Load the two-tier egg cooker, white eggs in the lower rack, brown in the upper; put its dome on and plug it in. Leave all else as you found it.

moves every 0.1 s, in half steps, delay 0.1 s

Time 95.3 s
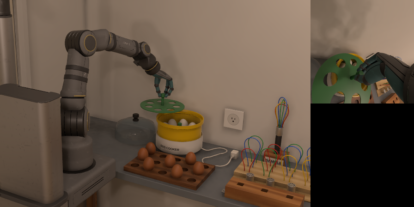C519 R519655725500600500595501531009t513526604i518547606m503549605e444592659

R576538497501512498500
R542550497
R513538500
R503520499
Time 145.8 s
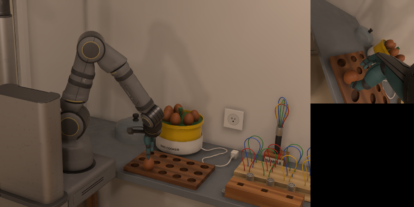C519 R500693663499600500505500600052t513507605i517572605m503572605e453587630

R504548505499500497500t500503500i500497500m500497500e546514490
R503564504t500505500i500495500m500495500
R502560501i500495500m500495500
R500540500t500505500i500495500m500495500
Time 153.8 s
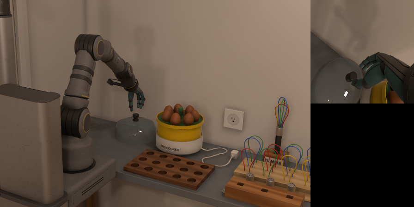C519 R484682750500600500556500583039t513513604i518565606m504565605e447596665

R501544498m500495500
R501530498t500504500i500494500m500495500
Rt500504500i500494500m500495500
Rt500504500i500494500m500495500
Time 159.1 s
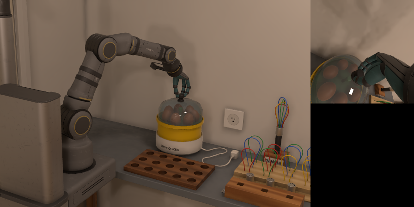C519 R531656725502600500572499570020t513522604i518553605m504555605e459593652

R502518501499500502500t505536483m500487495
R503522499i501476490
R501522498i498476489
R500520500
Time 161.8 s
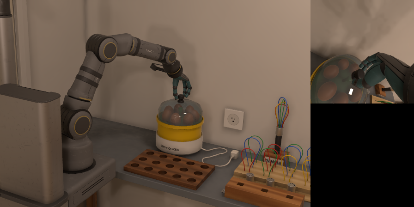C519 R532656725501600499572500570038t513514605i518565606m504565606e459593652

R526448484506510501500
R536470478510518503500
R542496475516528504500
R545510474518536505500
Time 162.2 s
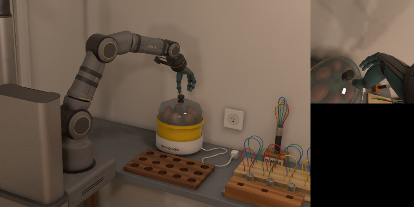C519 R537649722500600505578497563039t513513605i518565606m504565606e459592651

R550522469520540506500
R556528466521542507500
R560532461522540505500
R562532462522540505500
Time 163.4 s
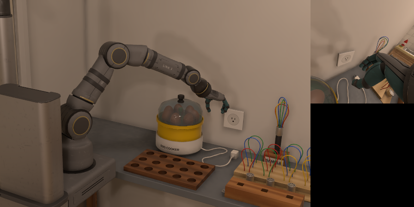C519 R568666704508590542599496490039t513513605i518565606m504565606e470600655

R540532475521542504500
R534532477522542505500
R528532481522540505500
R527536482520536506500
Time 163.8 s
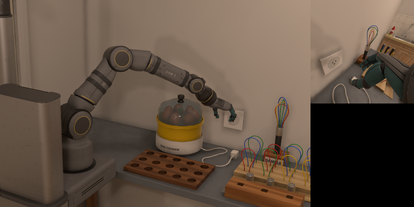C519 R575672700518584551593502464039t513513605i518565606m504565606e472604661

R536556478512524504500
R544580476
R542608475
R533616479
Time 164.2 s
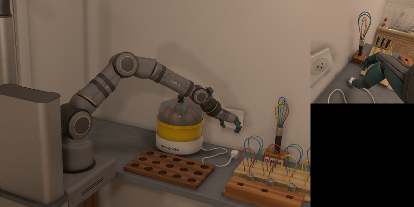C519 R582684696522582553589506455039t513513605i518565606m504565606e479613662

R520604488
R510580494
R503546499
R500520500
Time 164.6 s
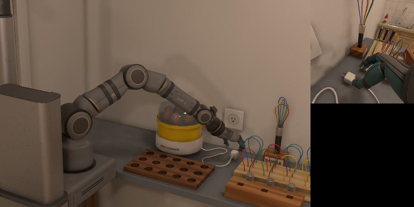C519 R585700694522582553589506455039t513513605i518565606m504565606e485621662

hold
hold
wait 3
R502516514502504501500
R504534527502508501500t500503500i500496500m500497500
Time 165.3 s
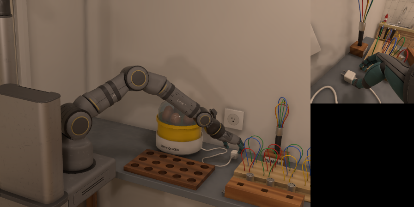C519 R585701694522582553589505455039t513513605i518565606m504565606e486622663

R508548538t500505500i500494500m500495500
R509544534t500505500i500494500m500494500
R510530521t500505500i500493500m500494500
Rt500504500i500493500m500494500
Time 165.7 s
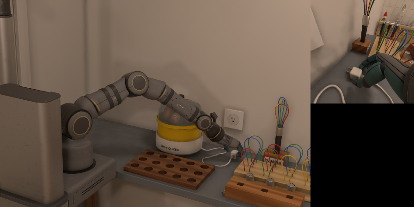C519 R586708700523582553587506452030t513517605i518560606m504560606e486631668

Rt500504500i500493500m500494500
Rt500499500i500493500m500499500
Rt500505499i500496499m500498499
R500500500t501514497i500493497m500496498
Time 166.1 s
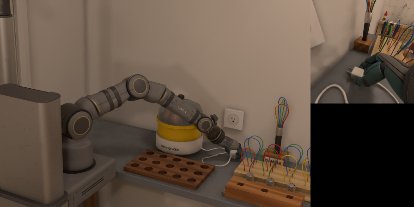C519 R587709701523582553587506452024t513518605i518553606m504556606e486632669

Rt502522493i499489495m500494497
Rt502522493i499488495m500494497
Ri499486495m500493497
hold
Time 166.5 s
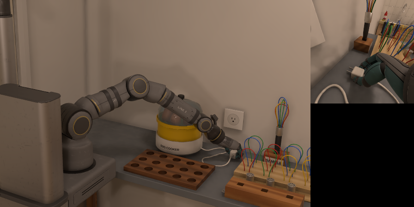C519 R587709701523582553587506452021t513521604i517554605m504555605e486632669

Rm500492498
R500494500
R499474502
R497446505
R495416518500498500500
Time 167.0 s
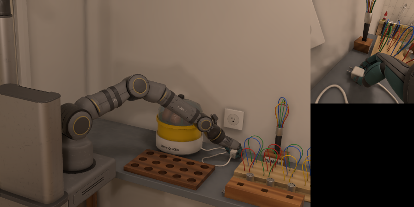C519 R587707701523582553587506452021t513521604i518554605m503555605e485630669

R491398531
R485396551500494500500
R481404562500492500500
R482424561500492500500
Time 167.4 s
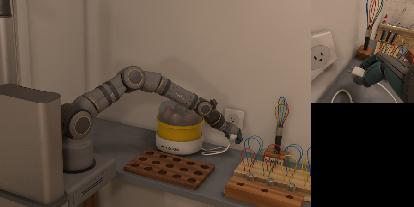C519 R585690707522582553589506454021t513521604i518554605m503555606e480622670

R486446549500494500500
R492470529500496500500
R495488513
hold
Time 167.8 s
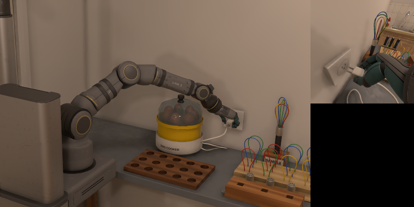C519 R583681715520582554590506457021t513521604i518554605m503555606e478621672

hold
R500498500
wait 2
R502500501499504502500
R503498504498510504500
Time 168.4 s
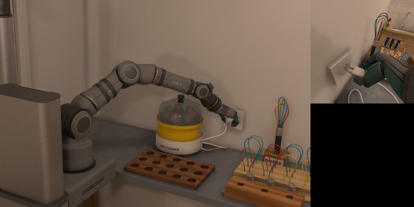C519 R582681715520582554590506457021t513521604i518554605m503555606e478621672

R504496505495514506500
R503496506494516508500
R503496506495514506500
R504498509
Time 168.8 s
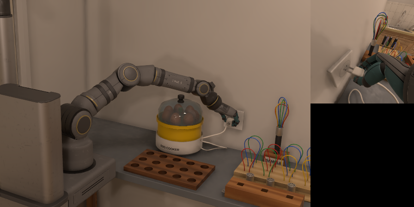C519 R583681716521584550586508450021t513521604i518554605m503555606e478626674

R504498509
R505500512
R505500512
R507498513t500520494
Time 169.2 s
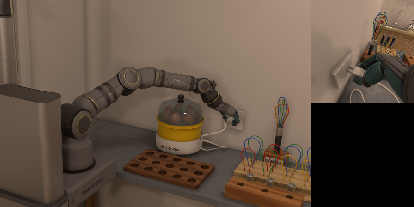C519 R584681718522585549585508447021t513521604i518554605m503555606e480629675

R505498512
R505500512
R505500512
R505500512
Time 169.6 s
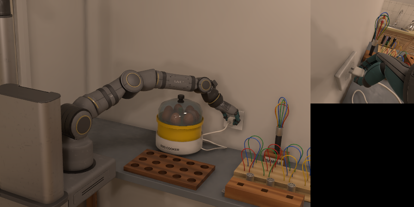C519 R585680720522585549585508447021t512521604i518554605m503555606e481632674

R503498511
hold
R500498504
hold
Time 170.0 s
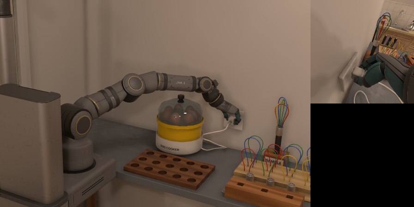C519 R586681721522585549585508447021t512521604i518554605m503555606e483634674

Rt503520494m501491496
hold
R500498504t505531487i499479491m501487494
R503498511503500499500t507543477i499470485m500483492
R506498514505500498500t507544475i500470484
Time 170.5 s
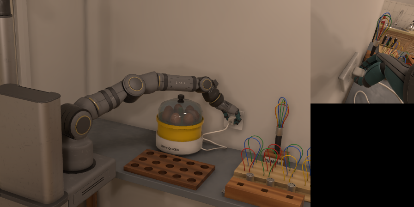C519 R586680721522584549585508447020t511522604i515553605m503555605e483635673

R508500520i501469484m501482492
R507500522505500498500t510544474m502482491
Rt510544474m502483492
hold
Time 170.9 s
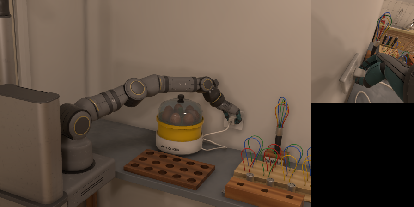C519 R587680722523583550584509446019t508521604i517552605m504554605e485638672

hold
R506500523
R507500526505496496500
hold
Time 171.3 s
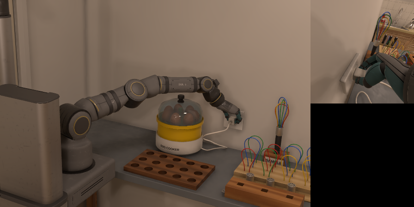C519 R587680722523583550584509446019t506521604i517552605m505554605e486640671

hold
hold
R503500515
R498500508
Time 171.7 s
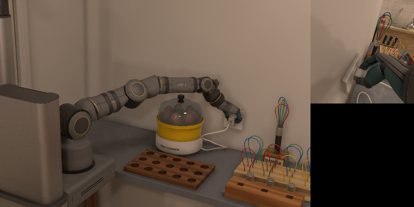C519 R587680722523583551584509447019t505522603i517552605m506554605e485639672

R496500503
R494500499501498498500t509536484i500476489m498487495
R496500500t502513497i500491497m499495498
Rt498499500i500500499m500500499
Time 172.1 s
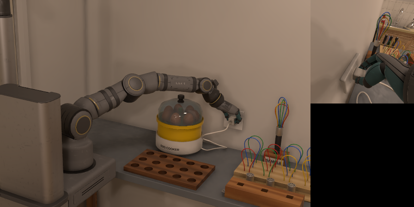C519 R587680722524582552584509447020t507521604i516553606m504555605e482634674

Rt498498500i501500500m501500500
R497500501i500501500m501501500
Rt499498500i500501500m501501500
Rt501495499i500505499m500505499
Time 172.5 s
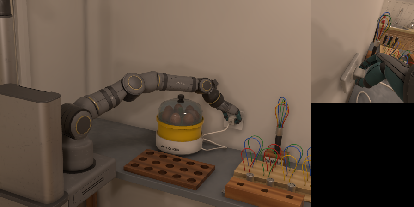C519 R586680722524582552585509447025t506519604i517556606m506557605e482633674

Rt504491500i500511499m499512499
Rt505494500i500512499m498512499
Rt505497501i500507500m498505500
R499496497i500501501m499499501
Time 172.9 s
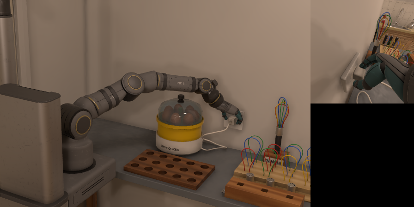C519 R586680722524582552585509448043t511512604i517567605m504569604e482633674

R496480487m499497501
R489460474t501497500i500502500m500502500
R482440461t501491500i501508500m500508500
R477432452t501486500i501514500m500514500
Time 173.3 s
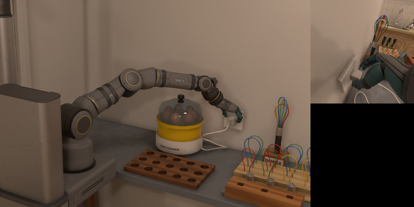C519 R585675718524582552585509448047t512509604i517569605m504569605e479626674

R471424442t500483500i500517500m500517500
R468420432t500485499i500514499m500516500
R463416427t500490498i500509498
R465418428
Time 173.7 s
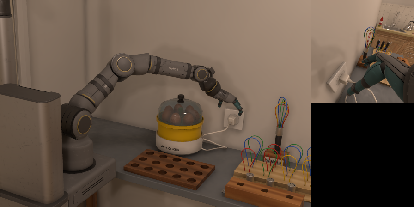C519 R579661707524582552585509448081t513491604i518588605m504588606e471610669

R470432440
R479450453t500499500
R487472473
hold
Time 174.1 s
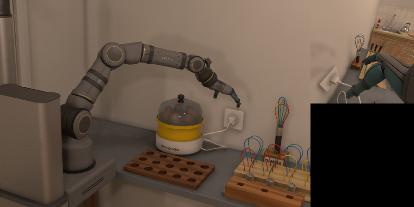C519 R575651698524582552585509448081t513489603i518586605m504590605e465602663

hold
hold
hold
hold
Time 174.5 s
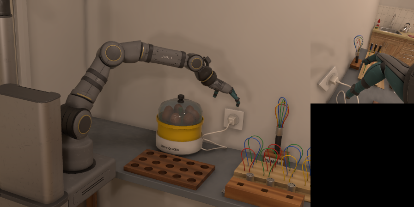C519 R574650698524582552585509448081t513489603i518586605m504590605e465601663

hold
hold
hold
hold
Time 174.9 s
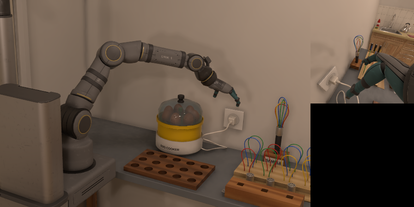C519 R574650698524582552585509448081t513489603i518586605m504590605e465602663

done
